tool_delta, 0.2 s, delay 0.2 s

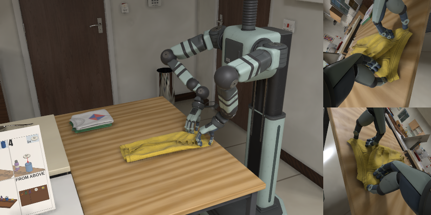R 146 817 1530, 0 100 -1, -60 -1 -80, 28, tips 13 18 105, 18 59 105, 3 59 105, -11 60 102. L 188 816 1406, -1 100 -1, 99 1 -11, 28, tips 12 -19 105, 18 -59 105, 3 -59 105, -11 -60 102. Base. Camera 832, -1 41 91, 100 3 0

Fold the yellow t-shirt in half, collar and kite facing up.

R500503503501500500485t500508500i500491500m500492500r500490500 L500497502500500500481t500490500i500509500m500509500r500510500 B500500500
